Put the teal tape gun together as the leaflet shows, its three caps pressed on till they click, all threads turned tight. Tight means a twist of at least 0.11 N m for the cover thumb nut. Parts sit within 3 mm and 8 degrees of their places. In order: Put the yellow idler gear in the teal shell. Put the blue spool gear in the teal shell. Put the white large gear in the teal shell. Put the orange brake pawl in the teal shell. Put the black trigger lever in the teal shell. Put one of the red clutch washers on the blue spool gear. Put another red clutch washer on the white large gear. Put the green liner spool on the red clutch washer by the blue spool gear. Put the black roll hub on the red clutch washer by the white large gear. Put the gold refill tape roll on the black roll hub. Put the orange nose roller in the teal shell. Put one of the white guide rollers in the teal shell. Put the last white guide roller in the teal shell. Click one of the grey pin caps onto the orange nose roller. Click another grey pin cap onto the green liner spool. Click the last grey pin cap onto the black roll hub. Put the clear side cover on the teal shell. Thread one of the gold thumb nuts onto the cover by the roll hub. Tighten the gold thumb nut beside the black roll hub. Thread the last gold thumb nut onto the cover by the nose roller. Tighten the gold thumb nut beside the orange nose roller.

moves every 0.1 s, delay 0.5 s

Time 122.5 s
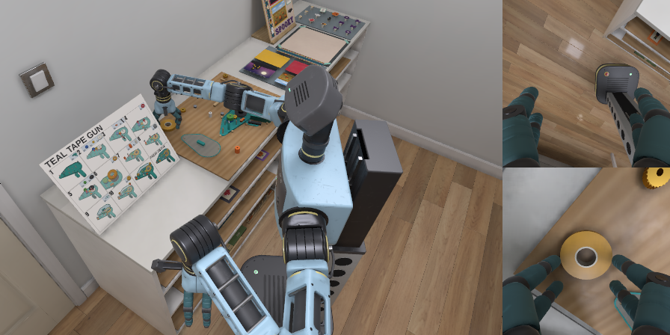C548 R422758537500600500597500523061t518461631i519539631m481539631r481461631e496701516 L481693330500600500503500600111t519566631i519434631m481434631r481566631e531673284

Rt500499500m500495500r500505500
Rm500495500r500505500
Rm500495500r500505500
Rm500495500r500505500
Rm500495500r500505500
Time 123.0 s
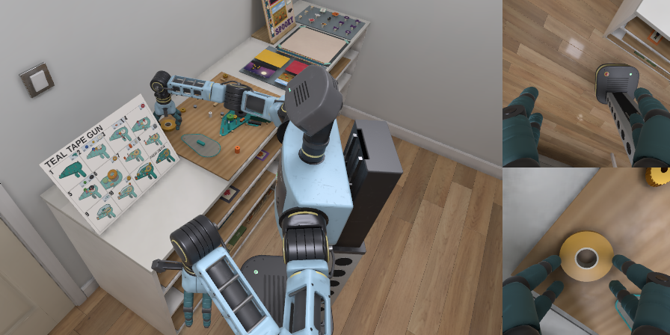C548 R422759536500600500597500523060t518464631i519540631m481536631r481464631e496702516 L481693330500600500503500600111t519566631i519434631m481434631r481566631e531673284

Rm500495500r500505500
Rm500495500r500505500
Rm500495500r500505500
Rm500495500r500505500
Rm500495500r500505500
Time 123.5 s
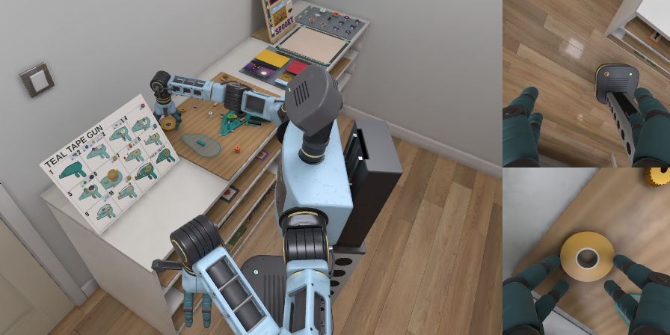C548 R422759537500600500597500523063t518461631i519540631m481530631r481470631e496702516 L481693330500600500503500600111t519566631i519434631m481434631r481566631e531673284

Rm500495500r500505500
Rm500495500r500505500
Rm500495500r500505500
Rm500495500r500505500
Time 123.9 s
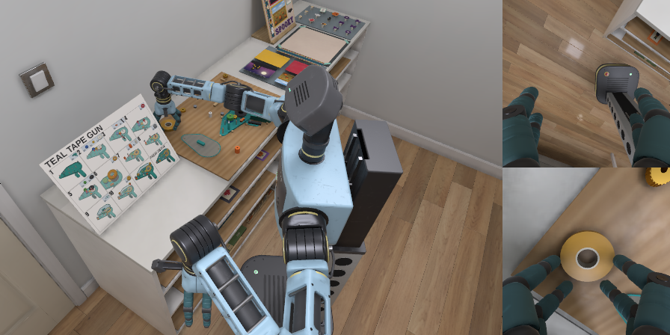C548 R422759536500600500597500523063t518461631i519540631m481524631r481476631e496702516 L481693330500600500503500600111t519566631i519434631m481434631r481566631e531673284

Rm500495500r500505500
Rm500495500r500505500
Rm500495500r500505500
Rm500495500r500505500
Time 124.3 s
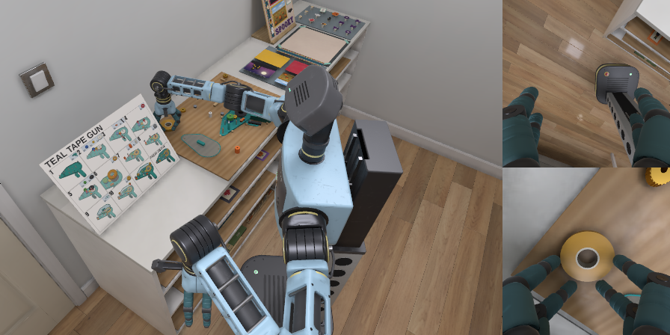C548 R422759536500600500597500523063t518461631i519540631m481519631r481482631e496702516 L481693330500600500503500600111t519566631i519434631m481434631r481566631e531673284

Rm500495500r500505500
Rm500494500r500505500
Rm500494500r500505500
Rt500504500i500494500m500495498r500504498
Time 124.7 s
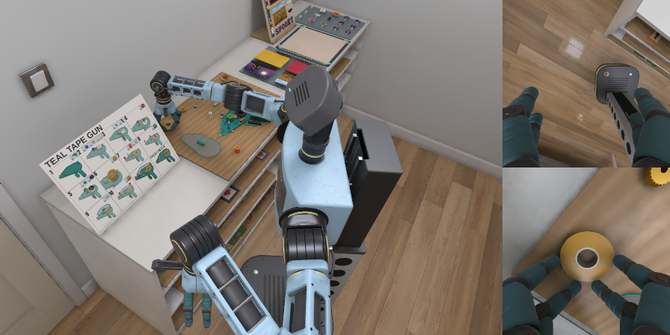C548 R422759536500600500597500523063t518461631i519540631m481513631r481487631e496702516 L481693330500600500503500600111t519566631i519434631m481434631r481566631e531673284

Rt500510499i500485499m500489494r500511494
Rm500488494r500511494
Rt500505499i500492499m500493496r500507497
Rt500506499i500492499m500489496r500511496
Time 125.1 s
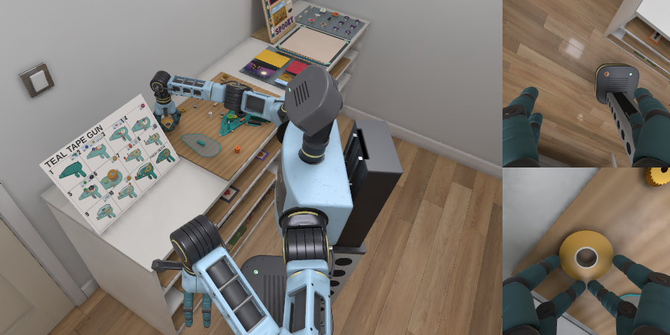C548 R422759536500600500597500523063t518461631i519540631m481508632r481493631e496702516 L481693330500600500503500600111t519566631i519434631m481434631r481566631e531673284

Rt500505499i500492499m500487495r500512495
Rt500506499i500490498m500486494r500514494
Rt500507499i500489498m500485493r500515493
Rt500508499i500487498m500484492r500516493
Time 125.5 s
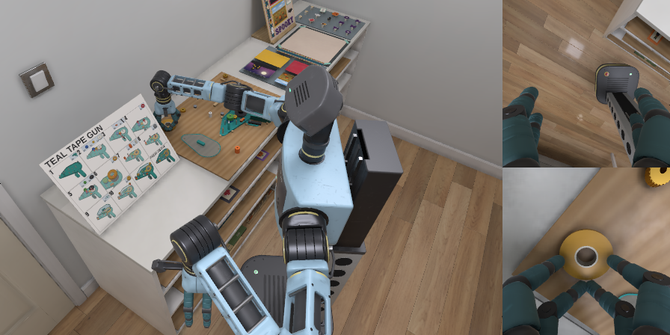C548 R422759536500600500597500523046t518469630i519531630m481506631r481494631e496701516 L481693330500600500503500600111t519566631i519434631m481434631r481566631e531673284

Ri500486498m500483492r500517492
R503498501500501500500t500509499i500485497m500481491r500518491
R505491502500502500500t500510498i500483496m500480489r500519489
R511483504500504500500t500512498i500482496m500479488r500520489
R520477507500508500500
R532476511500513501500
R544477515500518500500
R553480519500522500500
R559483521499525500500
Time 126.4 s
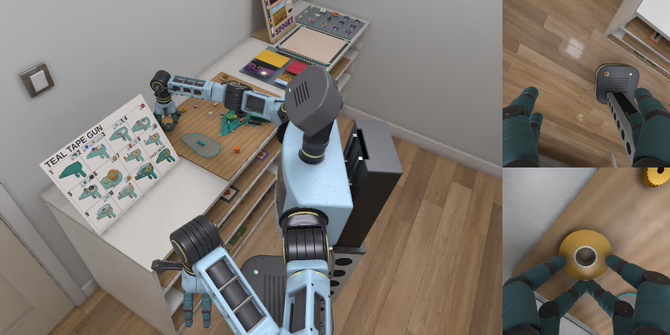C548 R423757537500600500598500522046t518469631i519531631m481505632r481495631e498701517 L481693330500600500503500600111t519566631i519434631m481434631r481566631e531673284

R562487523499526500500
R563489523499527499500
R564491522499527499500
R564493522499527499500
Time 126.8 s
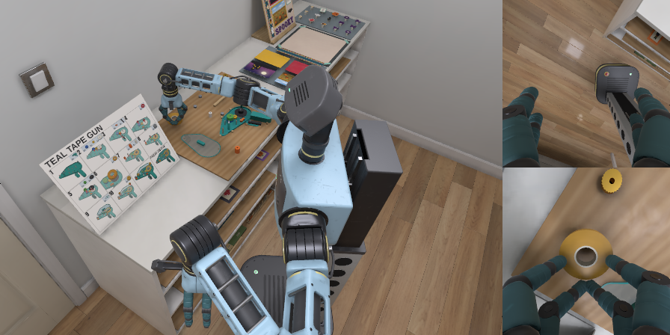C548 R434750541500600501600500507046t518469631i519531631m481505632r481495631e512700528 L481693330500600500503500600111t519566631i519434631m481434631r481566631e531673284

R564496522499527499500
R563498522499527499500
R562500522499527500500e539449491
R559502522500526500500
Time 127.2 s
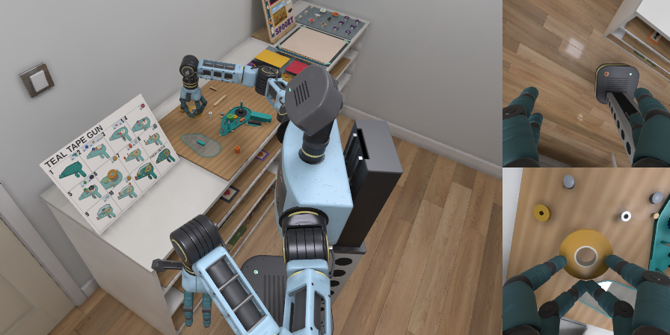C548 R454746548499600501597501477046t518469631i519531631m481505632r481495631e533690537 L481693330500600500503500600111t519566631i519434631m481434631r481566631e531673284

R553504520500523500500
R545506516500519500500
R535507512499515500500
R524508508500510499500
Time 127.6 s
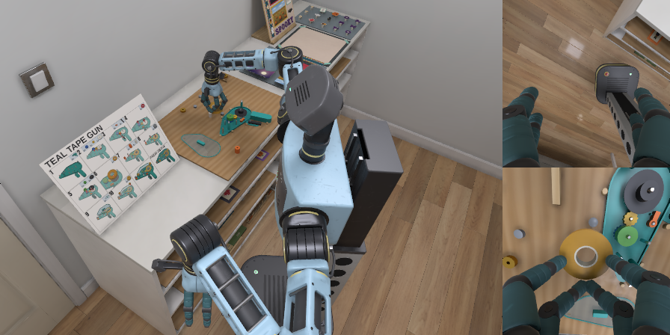C548 R475745555500600501586500449046t518469631i519531631m481505632r481495631e548670537 L481693330500600500503500600111t519566631i519434631m481434631r481566631e531673284

R515507505500506499500
hold
hold
hold
